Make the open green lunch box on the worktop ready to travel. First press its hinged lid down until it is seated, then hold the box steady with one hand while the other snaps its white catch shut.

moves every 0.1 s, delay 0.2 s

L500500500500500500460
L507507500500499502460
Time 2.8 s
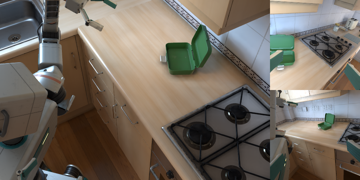C551 R449716350536525590593498463144e444771251 L478703513588539472470500405144e398757546

L518517501501498504460
L532530502502496507460
L542540503503495509460
L547546503503494511460e506498501
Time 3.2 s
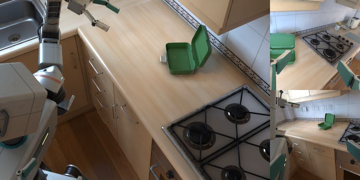C551 R449716350536525590593498463144e444771251 L483707513587543474472500404098e398757546

L549549504503493511466e511497502
L550549504503493511500
L551549503504493511500
L550549504504493512500
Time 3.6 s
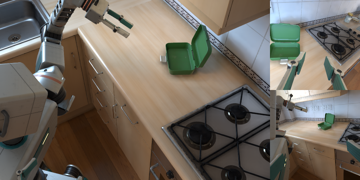C551 R449716350536525590593498463144e443771251 L500723514582554482479499402050e401757547

L551549503504493512500
L551550504504493511500e531490502
L550549504504493511500
L550549504503493511500
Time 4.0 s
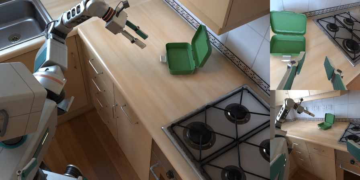C551 R449716350536525590593498463144e443771251 L517740516574566490486501401050e410752548

L551548503503493511500
L551549503503493511500
L551549503504493511500
L551549504504493511500
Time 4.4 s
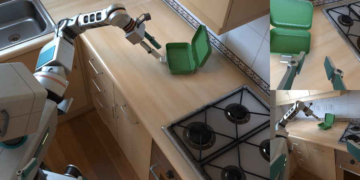C551 R449716350536525590593498463144e444771251 L534757517565576498494503400050e424749547

L551548504504492511500
L546544503503493510500
L539538502503494508500
L527526502502496505500
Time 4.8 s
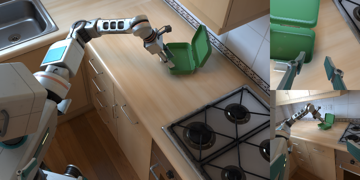C551 R449716350536525590593498463144e444771251 L553775519553585507502507400050e444751544

L514513501
L505504501501499501500
hold
hold
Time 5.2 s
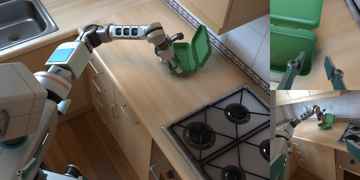C551 R449716350536525590593498463144e444771251 L558780519549586509504509400050e451753541

L501502500
L504509501
L508518503
L512525504500499500500
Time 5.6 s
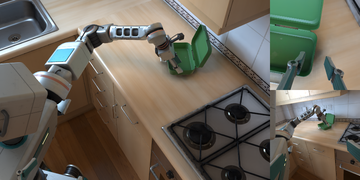C551 R449716350536525590593498463144e444771251 L558781519549586510504509400050e452753541

L514526504
L514525503
L513522503
L509516502
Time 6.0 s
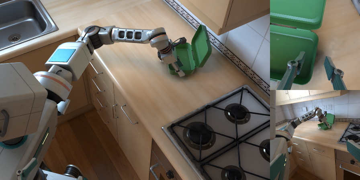C551 R449716350536525590593498463144e444771251 L563789520549587510505509401050e453755540

hold
hold
hold
hold
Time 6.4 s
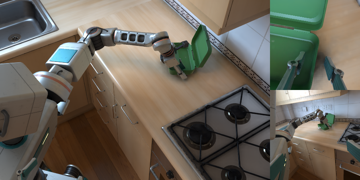C551 R449716350536525590593498463144e444771251 L565793521549586510505509401050e454756540

L500500500500500500460
L500500500500500500460
L500500500500500500460
L500500500500500500463
hold
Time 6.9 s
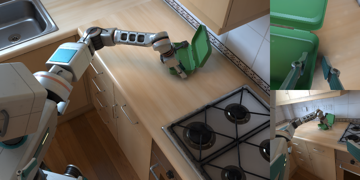C551 R449716350536525590593498463144e444771251 L565793521549586510505509401013e454756540

hold
hold
hold
L499501498
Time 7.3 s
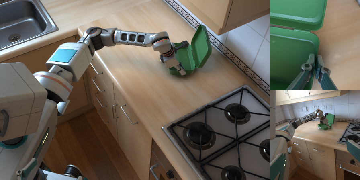C551 R449716350536525590593498463144e444771251 L565793521549586511504510401003e455756539

L495500490499497500500
L491500480499493500500
L486500467498489500500
L483500458498487500500
L480500452498485500500e514500493
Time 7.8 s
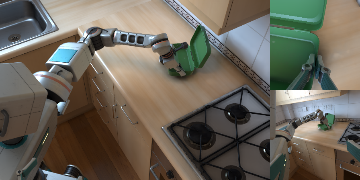C551 R449716351536525590593498463144e444771251 L563793517549586513509510401003e455756539

L477500450499484500500
L476500449498482500500
L476501449498481500500
L476501449498481500500
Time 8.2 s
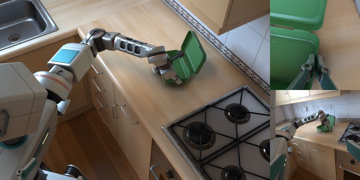C551 R449716351536525590593498463144e444771251 L556793501546586522526510404003e462756536

L475500448498481500500e533490477
L474500448498481500500e534479473
L473500450498481500500e532472472
L474500453499482500500e531472470
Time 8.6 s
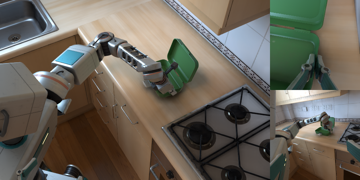C551 R449716351536525590593498463144e444771251 L548793484541586531546510412004e473754528

L475500457498483500500e528475470
L479500464499485499500e523478473
L483500472498488499500e517482477
L489500483499492499500
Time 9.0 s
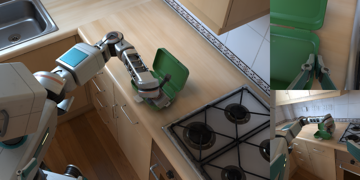C551 R449716350536525590593498463144e444771251 L539793468534586538563510423004e484744518

L495500492
hold
hold
hold
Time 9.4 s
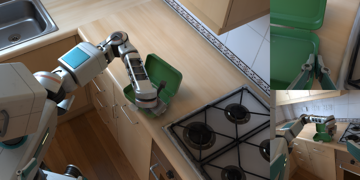C551 R449716350536525590593498463144e444771251 L536793462530586541569510428003e486741514

R500500500500500500460 L500500500498500499540
R500500500500500500460 L500500500498500499540
R500500500500500500460 L500500500499500500540
L500500500499500500540
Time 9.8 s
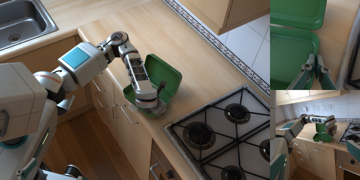C551 R449716350536525590593498463144e444771251 L536793462530586541569510429007e486741514

R500500500500500500460 L500500500499500500540
R500500500500500500460 L500500500499500500540
R500500500500500500460 L500500500500500500540
R500500500500500500460 L501500500500500500526
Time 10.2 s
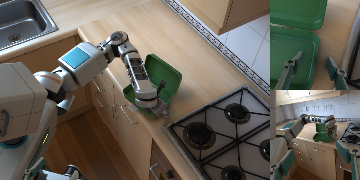C551 R449716350536525590593498463101e444771251 L536793462530586540569509428085e486742514

R500500500500500500460
R500500500500500500460
R500500500500500500460
R500500500500500500477
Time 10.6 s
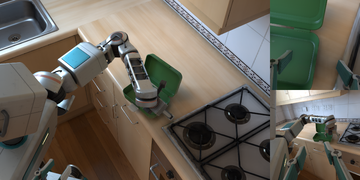C551 R449716350536525590593498463023e444771251 L536793462530586540569509428110e486742514

hold
hold
R501501501 L499498500
R503504506 L498486498e499486497
R505508513499500500500 L497472497e496472497
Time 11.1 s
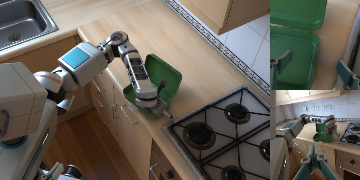C551 R449716350536525590593498463000e444771251 L536793462530586540569509428110e486742514

R508513521499499501500 L497460499500505499500e489464502
R510517527498499501500 L497456505499510499500e481468511
R513520531 L498457512499516499500e474481523
R513521534498499501500 L499458517498520499500
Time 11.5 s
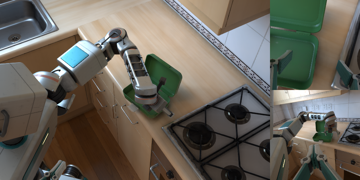C551 R452720356535527590593498464000e446772254 L535782461533586539566508425110e483732515

R513522534498499501500 L499460519498522498500
R514522534498499501500 L500461520498523498500
R514523533498500501500 L500462521498523498500
R513523533498500501500 L500461520499524498500
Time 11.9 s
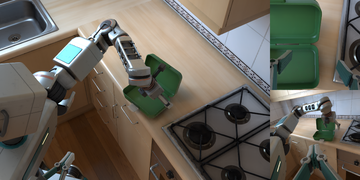C551 R456726367534529590594498465000e451774260 L535769467542586529548506413110e472730525

R513524533498500501500 L500462520499523498500
R513523533498499501500 L501463521499523498500
R514524532e512510522 L504467525498523498500
R514524532498499500500e512511523 L508472530498523498500
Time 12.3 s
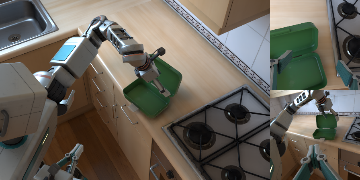C551 R460734378533531589594498466000e455776266 L535756474550586514522503403110e462733533

R514525532498499500500e510511523 L516482538498522498500
R514525532498499501500 L522494545499519498500
R513525532498500501500 L521512542499515498500
R513525532498500501500 L515528534499511498500
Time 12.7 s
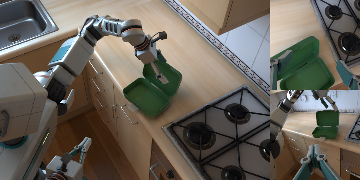C551 R465743389531534589594498467000e459780274 L538747484553585498495501400110e455739538

R513525532498500501500 L507541520
R512525532498499501500 L499544509
R512526531 L488534495
R513526531498499501500 L478519484
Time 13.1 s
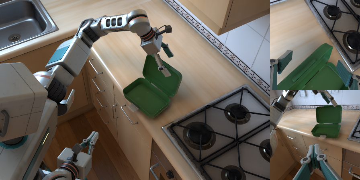C551 R470751401531536588595499468000e461783281 L543756495554584490483500401110e448748542

R512526531 L470502475500501501500
R513526530498499501500 L466493470
R513527530 L465491468498502503500
R513527530498499501500 L465491468497503503500
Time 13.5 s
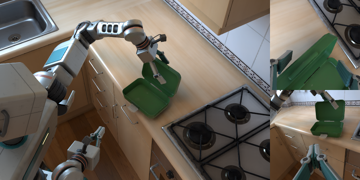C551 R474761413529539588595499469000e463787289 L534762489554584490483500402111e444750543

R512527530 L466497471494505505500
R512528531498500501500 L471505477492507507500
R512528530498500500500 L487517492488509510500
R512528530498499500500 L505527509486512512500
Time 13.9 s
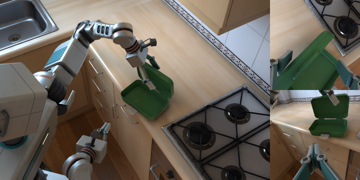C551 R478770422527540587595499470000e463791297 L523760479550585485479495402110e444750544

R512528530498499501500 L516535520485513513500
R513528530 L518539523485513512500
R513528530498500501500 L512542517486512512500
R512529529 L505540509487511511500
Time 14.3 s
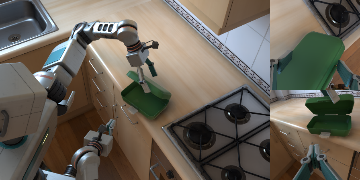C551 R482779433526543586596500471000e463795304 L524769481535587466468477408111e440754545

R512530529498499501500 L497541499490508510500e497508501
R502501501500500500500 L502502501500500500500
hold
hold
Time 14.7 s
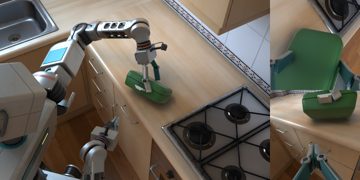C551 R486789443525545586596500472000e463797311 L526776485525586455462466414114e439754545

hold
hold
L501503500
L501502500
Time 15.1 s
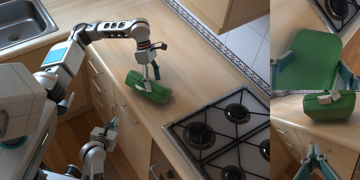C551 R485786439526544586596500471000e463796309 L526775485525586455462466414112e439754545

L500501500
hold
L500500499
L500500499501500500494
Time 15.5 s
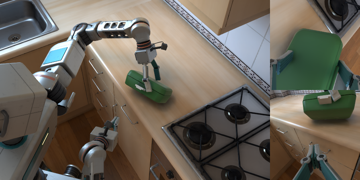C551 R485785439526544586596500471000e463796309 L526775485525586455462466414111e439754545

L499500497503500500500
L498501495506500499494
L496504492509501498500
L496505491512501497500
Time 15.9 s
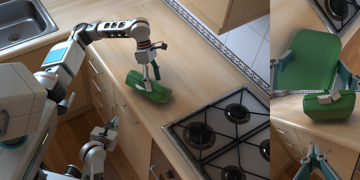C551 R485785439526544586596499471000e463796309 L526775485525586456462468414108e440754545

L496506490514502497500
L496507489515503497500
L496508488516503497500
L496509488516503496500
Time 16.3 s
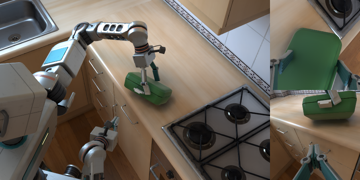C551 R485785439526544586596499471000e463796309 L524776482528591469459481411107e443752544

L496510489515503496500
L496511489515504496500
L496512490515504496500
L497513490515504496500
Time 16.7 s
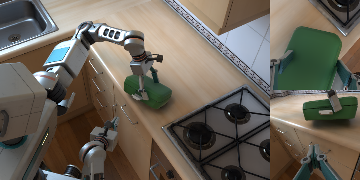C551 R485785439526544586596500471000e463796309 L523778478531594485456501410106e448749542

L497514491514504495500
L497515492514503495500
L496516493514503495500
L497517493513503496500
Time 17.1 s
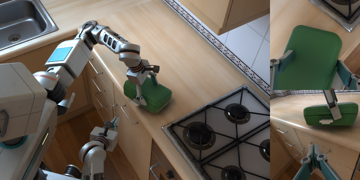C551 R485785439526544586596500471000e463796309 L522781474536593502453520414107e454747539

L497516494511502496500
L498515496509502496500
L497513496507501497500e508496496
L497512496505501499500e506496497
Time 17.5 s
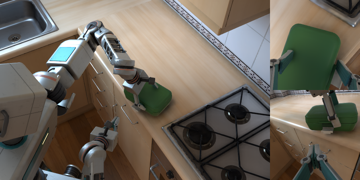C551 R485785439526544586596499471000e463796309 L521785472543589517452538421107e459745536

L498510498502500500507
hold
hold
hold
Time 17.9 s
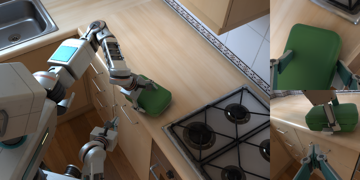C551 R484785439526544586596500471000e463796309 L520787472547585524454546425109e462743535

hold
hold
R502501501 L499497495497500503510
R503503503 L499488491496500503500
R504504504 L502476490492499503500
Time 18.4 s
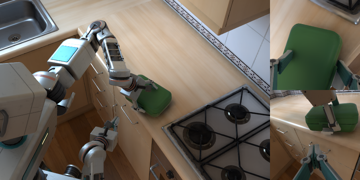C551 R485786439526544586596500471000e463796309 L520787471546585524453546425114e462743535

R503505504500499500500 L501474493488498504500
R504507505 L503476499484496505500
R506508506499499501500 L505479504481495506491
R506509507 L507483512479495506500
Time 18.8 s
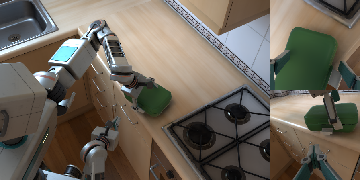C551 R486787440525544586596499472000e463797309 L520780469542589516453537420119e461741535

R506508508 L509488519479495506500
R507510509499499500500 L511495527479495506500
R507511509 L513501532479495507500
R508511508499499500500 L513505532479494507500
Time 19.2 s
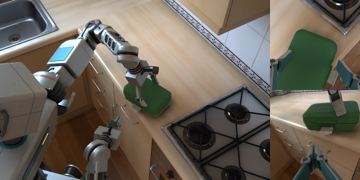C551 R488790443524545586596500473000e463797312 L523775474534594494457510410110e453746540

R507511508 L512508529479494506500
R508510508500499501500 L508512521479494506500
R507510508 L504515513480495506500
R508509508499499501500 L501517507480495506500
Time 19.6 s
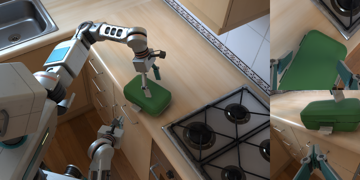C551 R490793446524546586596500474000e462798314 L527776483529592475462487408110e444751544

R507509507499499500500 L500516503482495506500
R506508506 L497514499486496504500
R505508506 L495512495492498503500
R505506505 L494511493
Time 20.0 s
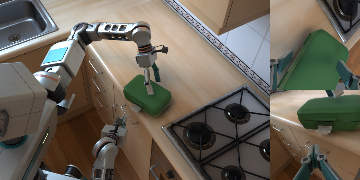C551 R493796448522547586597500475000e462798316 L527782486524586455469463412110e438755545

R504506505500499500500 L495513494499500500500
R504505504 L497515497
R503504503e503495501 L498516499
R502503502 L499513499
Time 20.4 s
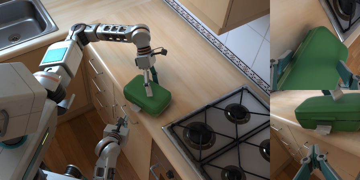C551 R494798450521547586597500476000e462798318 L526786484524584452471459414110e435756546

hold
L499511500
hold
hold
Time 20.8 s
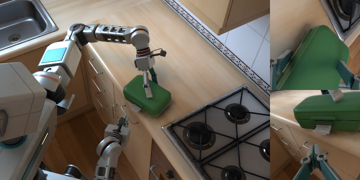C551 R495799451521547586597500476000e463797318 L526787484524582449471456415113e434756546

L499510500504501500507
hold
R501499500
R501499501
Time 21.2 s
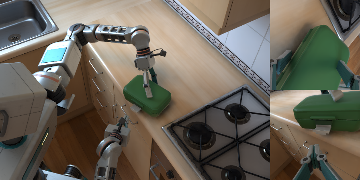C551 R495799451521547586597500476000e463797318 L526787484524582448472455415114e434756546

hold
hold
hold
R506502507e505491504
R511503514e508483508
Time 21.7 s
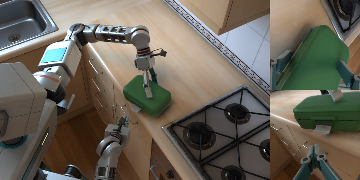C551 R495799451521547586597500476000e463797318 L526787484524582448472455415114e434756546

R515503519e511476512
R515501519e510476513
R511496513
R507492507
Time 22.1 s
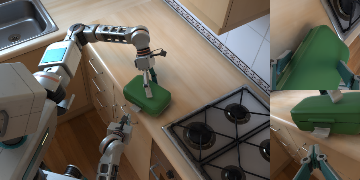C551 R498800456521547586597500476000e466790321 L525787484524582448472455415113e434756546

R502487502
R501484500
R502482501
R503483504
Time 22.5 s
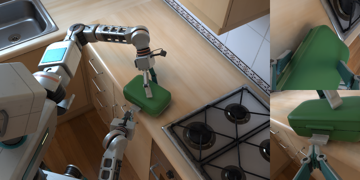C551 R500797458521547586597500476000e467787322 L525787484524582448472455415113e434756546

R506486507
R507489509
R508494510 L498510498
R509497510e503488509 L496510496
